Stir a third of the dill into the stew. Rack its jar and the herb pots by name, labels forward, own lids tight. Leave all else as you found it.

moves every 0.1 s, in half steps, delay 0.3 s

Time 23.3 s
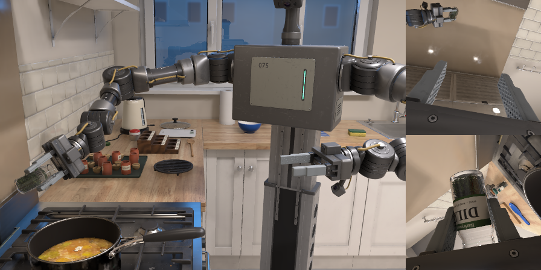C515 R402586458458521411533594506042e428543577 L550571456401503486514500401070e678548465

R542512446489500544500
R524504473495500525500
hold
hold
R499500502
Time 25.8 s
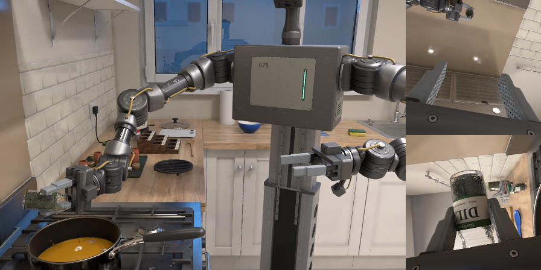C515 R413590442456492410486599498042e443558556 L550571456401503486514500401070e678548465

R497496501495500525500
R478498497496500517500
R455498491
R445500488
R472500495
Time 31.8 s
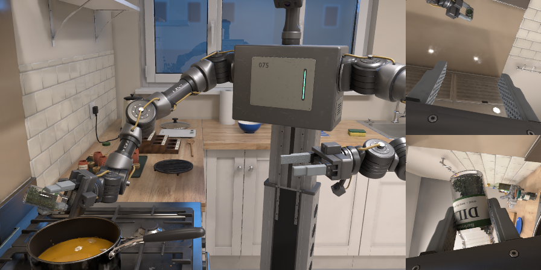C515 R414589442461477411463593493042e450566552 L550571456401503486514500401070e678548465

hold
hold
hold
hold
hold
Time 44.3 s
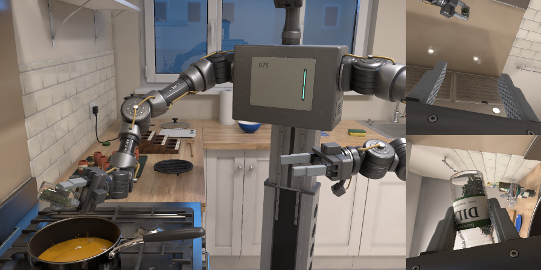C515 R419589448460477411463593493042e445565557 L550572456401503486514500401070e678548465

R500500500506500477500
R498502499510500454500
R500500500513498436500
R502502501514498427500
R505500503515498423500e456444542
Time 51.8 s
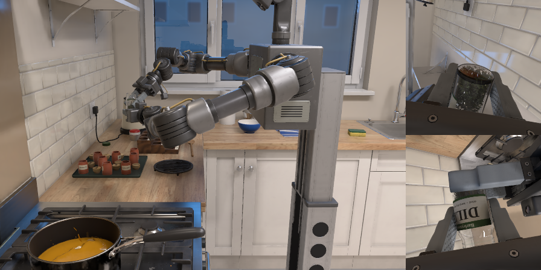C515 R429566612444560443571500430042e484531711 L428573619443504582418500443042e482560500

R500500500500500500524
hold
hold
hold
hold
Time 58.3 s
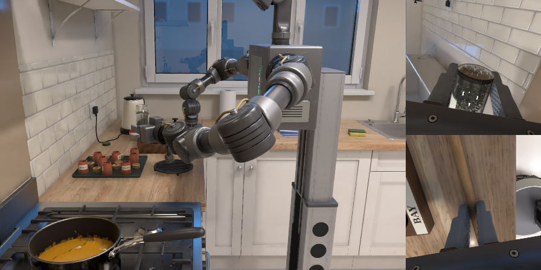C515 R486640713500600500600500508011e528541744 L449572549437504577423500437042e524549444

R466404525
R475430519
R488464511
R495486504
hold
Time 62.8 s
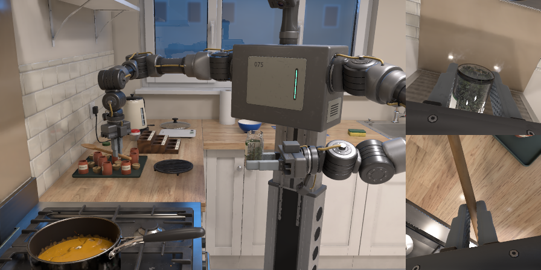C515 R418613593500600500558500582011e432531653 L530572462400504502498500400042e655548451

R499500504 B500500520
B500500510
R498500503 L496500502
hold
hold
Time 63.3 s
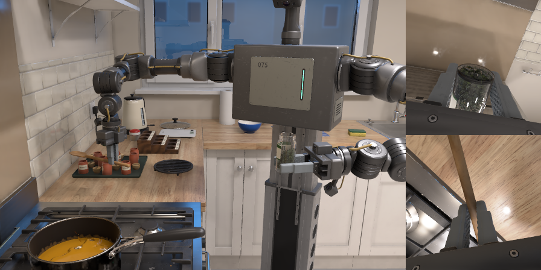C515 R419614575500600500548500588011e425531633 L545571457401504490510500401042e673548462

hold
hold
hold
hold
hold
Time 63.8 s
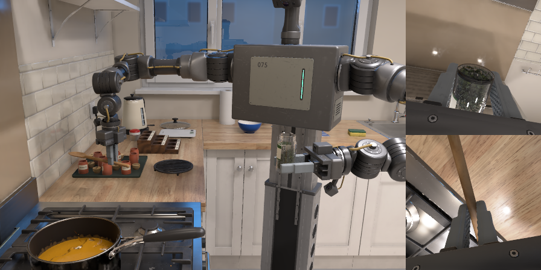C515 R419614574500600500548500588011e425531632 L545572457401504490510500401042e674549462

hold
hold
hold
hold
hold
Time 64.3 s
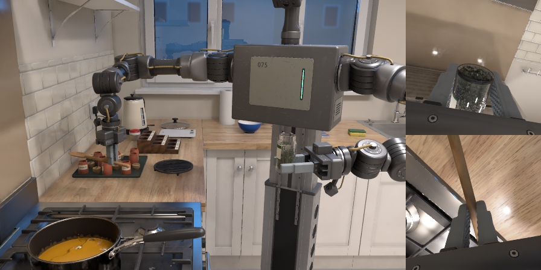C515 R419614574500600500548500588011e425531632 L545572457401504490510500401042e674549462

hold
hold
R499490477494504501500
R497478452488506504500e496488488
R494462418478510507500e494484477
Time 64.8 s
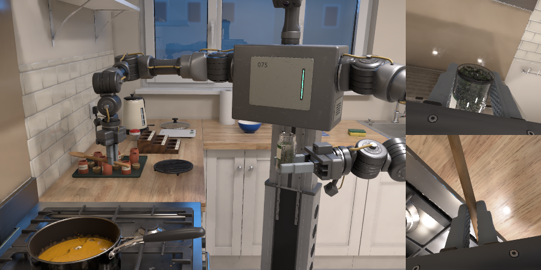C515 R419614574500600500548500588011e425531632 L545572457401504490510500401042e673549462

R493450391471516507500e494486469
R492440371464520507500e492488465
R492436363462520505500
R494432362461520504500
R498432362460522502500
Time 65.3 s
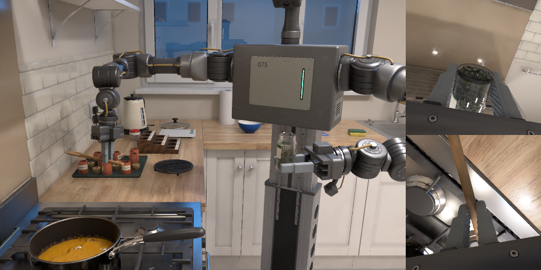C515 R418606557495599484555516582011e424529628 L545572457401504490510500401042e673549462

R502430360457524499500
R504430361455524498500
R506428361455524495500
R507428364454526493500
R511426364451526490500
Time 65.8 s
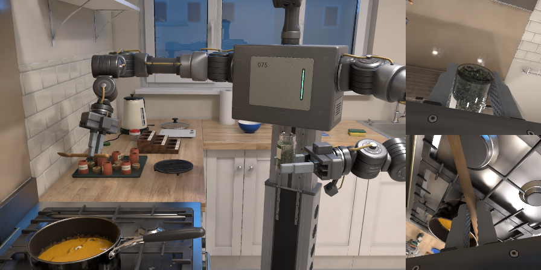C515 R417589523488588454568541561011e423527617 L545572457401504490510500401042e674549462

R514424364447526485500
R519426364445528481500
R523426365441528476500
R527428366436530470500e512542438
R530432372430530464500e516554438
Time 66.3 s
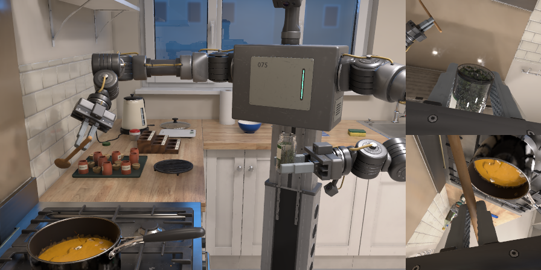C515 R419572490482565426582552525011e422529604 L545572457401504490510500401042e674549462

R533440382428528457500
R533454399430526454500
R528472424439520458500
R521484449452516467500
R510494475472510481500
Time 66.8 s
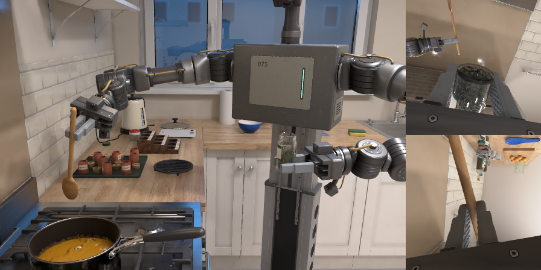C515 R426555459474524407595526481011e426540588 L545572457401504490511500401042e673548462

R505498493488504492500
hold
hold
hold
hold
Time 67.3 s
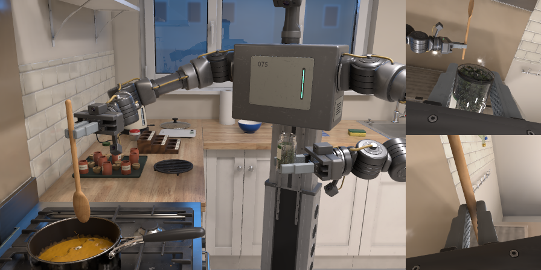C515 R429552449468504405595500468011e432554578 L545572457401504490510500401042e673548462

hold
hold
hold
hold
hold
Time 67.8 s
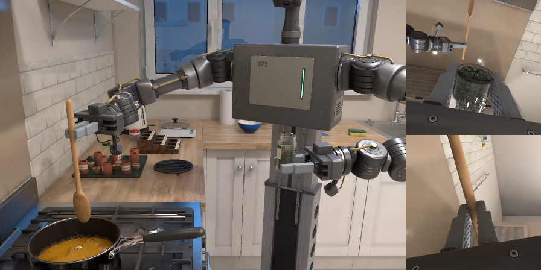C515 R429552449468504405595500468011e432554578 L545572457401504490510500401042e673548462

hold
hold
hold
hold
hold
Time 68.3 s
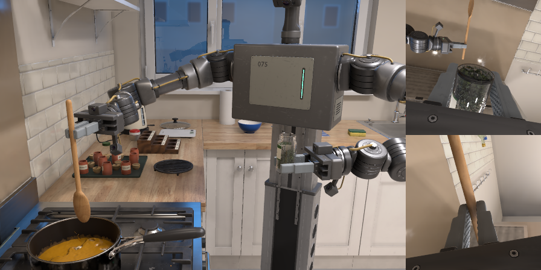C515 R429552449468504405595500468011e432554578 L545572457401504490510500401042e673548462

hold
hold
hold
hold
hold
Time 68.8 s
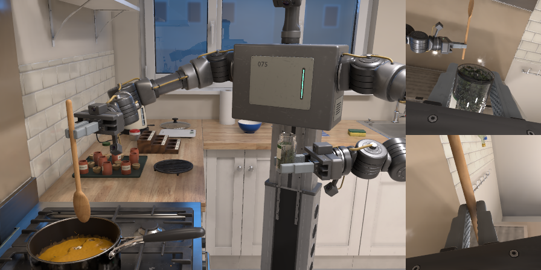C515 R429552449468504405595500468011e432554578 L545572457401504490510500401042e673548462

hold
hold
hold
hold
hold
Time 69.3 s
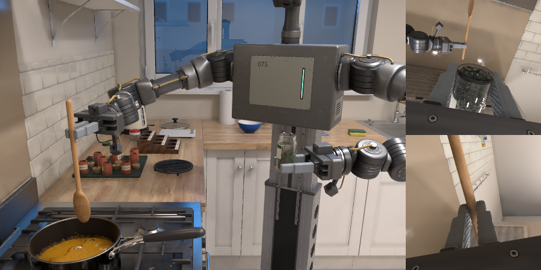C515 R429552449468504405595500468011e432554578 L545572457401504490510500401042e673548462

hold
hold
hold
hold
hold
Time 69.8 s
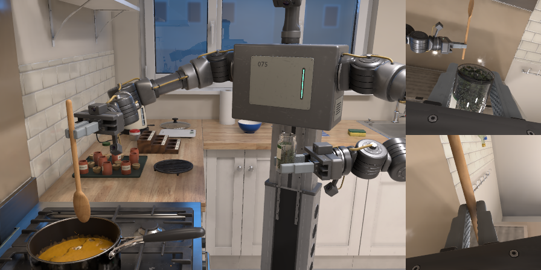C515 R429552449468504405595500468011e432554578 L545572457401504490510500401042e673548462

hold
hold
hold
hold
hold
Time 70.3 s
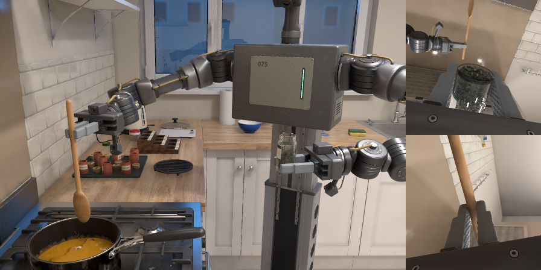C515 R429552449468504405595500468011e432554578 L545572457401504490510500401042e673548462

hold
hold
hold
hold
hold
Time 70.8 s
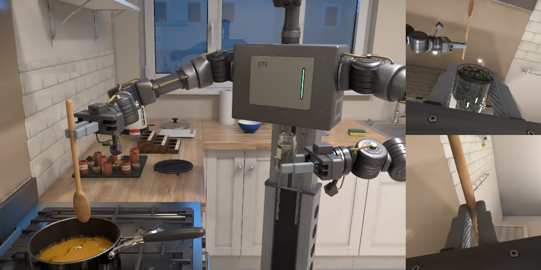C515 R429552449468504405595500468011e432554578 L545572457401504490510500401042e673548462

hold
R500502500
R502516504
R503536507e501514506
R503566509e506530509
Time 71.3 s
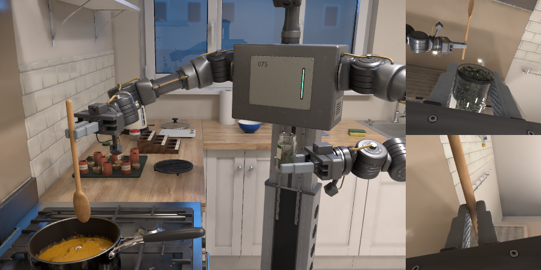C515 R429552449468504405595500468011e432554578 L545572457401504490510500401042e673548462

R502586511e512542508
R505598513e516550509
R504594515e516548509
R505580513e515540506
R498558510
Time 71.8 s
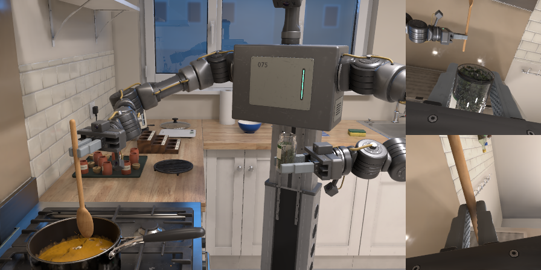C515 R430566451468504405595500468011e433559579 L545572457401504490510500401042e674549462

R468534504
R435514496
R420502471
R431500445
R464498422e530490421
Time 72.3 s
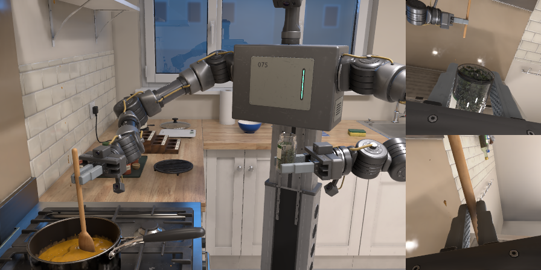C515 R427581453468504405595500468011e436568581 L545572457401504490510500401042e674549462

R495498412e540490411
R534498416e545496417
R560496434e543504435
R581496464e529510464
R588498495e512514494
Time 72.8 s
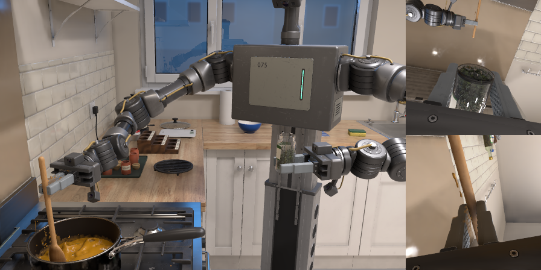C515 R416581438468504405595500468011e441565568 L545572457401504490510500401042e673549462

R583500531e492518526
R565500557e479518548
R536498578e466512567
R507498588e461506578
R469498583e459496576
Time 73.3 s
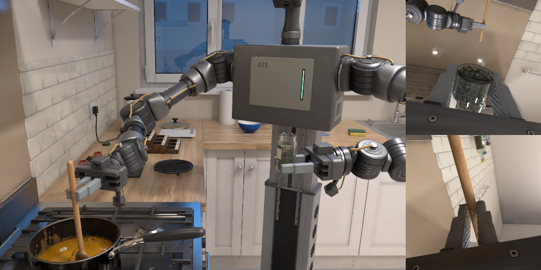C515 R435581435468504405595500468011e446568561 L545572457401504490510500401042e674549462

R443500568e463488567
R421500537e472482544
R412500507e484482516
R417498472e500484478
R434498444e516488448
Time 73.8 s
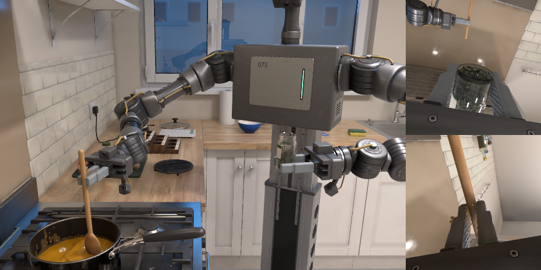C515 R429581453468504405595500468011e436567580 L545572457401504490510500401042e674549462

R464498422e532494422
R494500413e543496410
R533500418e547500418
R558498433e544504433
R581498464e528510466
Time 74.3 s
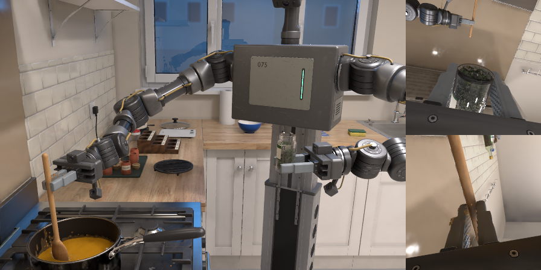C515 R415581442469503405595500469011e438565572 L545572457401504490510500401042e674549462

R588498495e512514494
R583500531e492518526
R567500558e478518546
R536500578e466512567
R506500587e462506576
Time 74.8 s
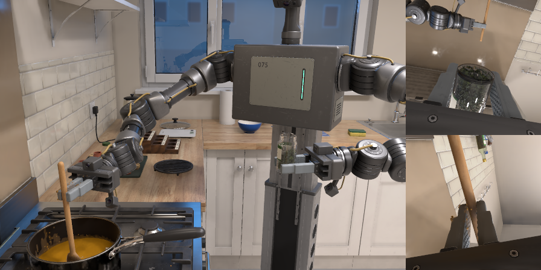C515 R431581432468504405595500468011e446566560 L545572457401504490510500401042e673549462

R470498582e459496576
R443500568e462488569
R419498539e471482546
R411500509e485482519
R418498470e502484480
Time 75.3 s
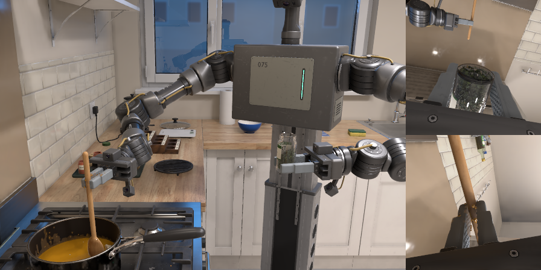C515 R435581450468504405595500468011e439569575 L545572457401504490510500401042e673549462

R435500443e516488448
R464498422e532494422
R494500413e543496413
R531498420e547500418
R560498434e542504432
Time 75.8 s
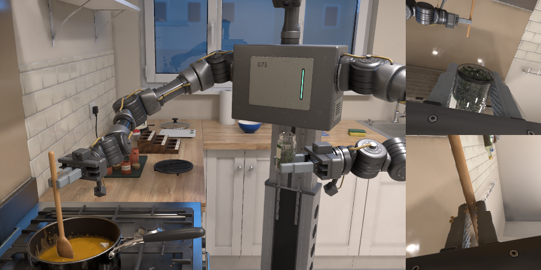C515 R416581446469504405595500468011e437565576 L545572457401504489511500401042e674549462

R581498464e528510463
R584498490e514514487
R559500502
hold
hold
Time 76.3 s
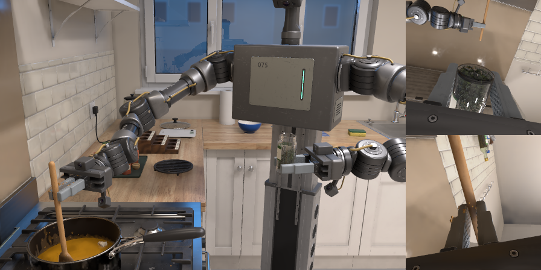C515 R427581431468504405595500468011e446565560 L545572457401504490510500401042e673549462

R500500500
hold
hold
hold
R524500529
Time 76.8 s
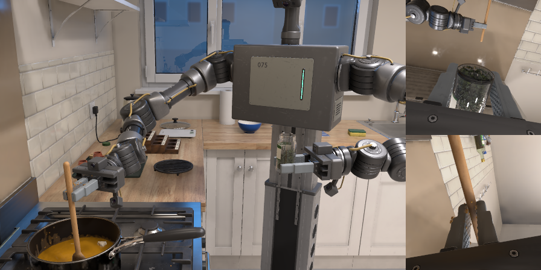C515 R432581431468504405595500468011e447567560 L545572457401504490510500401042e674549462

R542500556
R535500580
R506498589e460502575
R471498584e458490575
R443500568e462484566
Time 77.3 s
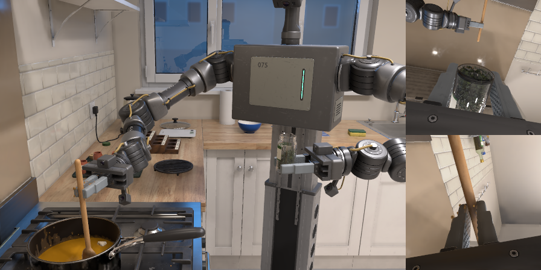C515 R437581438468504405595500468011e444568564 L545572457401504490510500401042e674549462

R422500536e473484542
R412500505e486484517
R417498469e502484480
R434498444e516488448
R465500424e532494422
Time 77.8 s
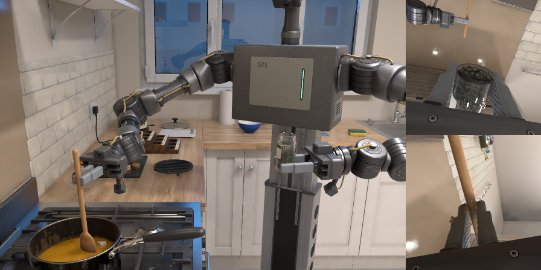C515 R427581453468504405595500468011e436567580 L545572457401504490510500401042e674549462

R493500415e543498413
R530500418e547502418
R558498433e543506435
R580498465e528512466
R588498495e512514494
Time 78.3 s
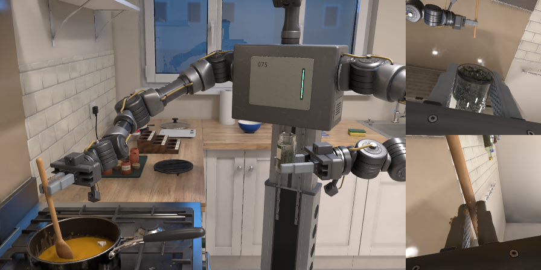C515 R416581438468504405595500468011e440564568 L545572457401504490511500401042e673549462

R582498533e491516528
R567500558e477516547
R535498580e465512568
R506500587e460504575
R469500583e459496576
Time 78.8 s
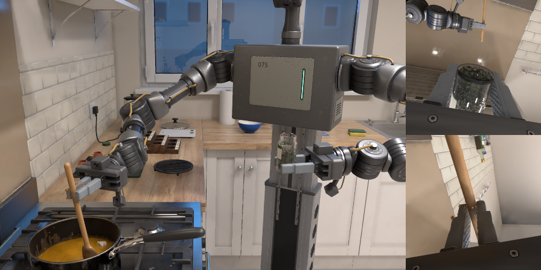C515 R435581435468504405595500468011e446567561 L545572457401504490510500401042e674549462

R443500568e463488567
R421500537e473482547
R414498508e484482516
R417498472e500484478
R434500444e516490448
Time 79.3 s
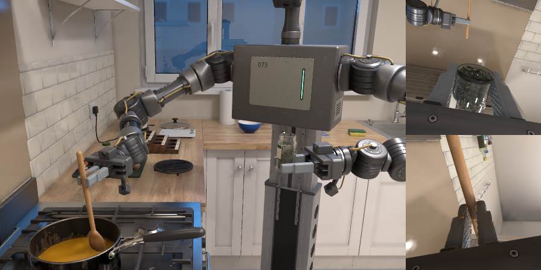C515 R431581453468504405595500468011e437567578 L545572457401504490510500401042e674549462

R464500422e532494422
R495498412e544498411
R531498417e548502417
R558498433e544504433
R581500464e528510466
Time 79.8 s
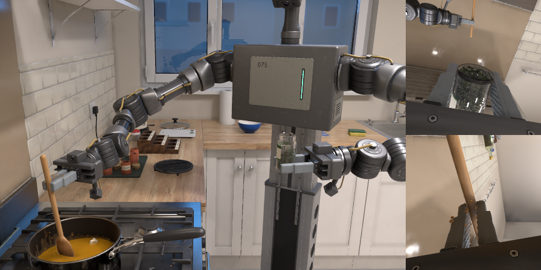C515 R415581442469504405595500469011e438564572 L545572457401504489511500401042e674549462

R588498495e512514494
R582498530e491516523
R565498557e478516546
R537500579e464512565
R507500588e460504575
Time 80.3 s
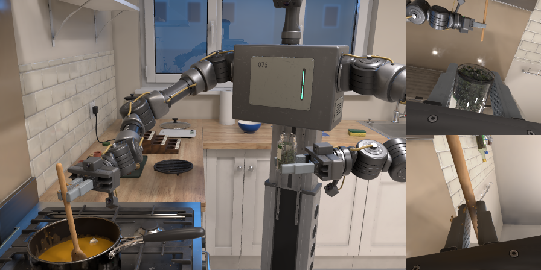C515 R431581432468504405595500468011e446566560 L545572457401504490510500401042e673549462

R470500582e459496576
R446496564e464488565
R439490528e477482533
R449478489e491478499
R460462463e498474474
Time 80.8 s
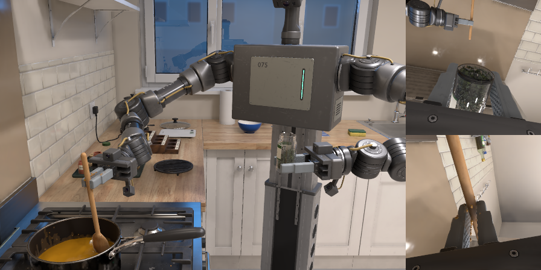C515 R435581450468504405595500468011e438567575 L545572457401504490510500401042e674549462

R469448457e499468470
R485428465e494462477
R502412477e491456482
R515406486e490456486
R518408488e492458487
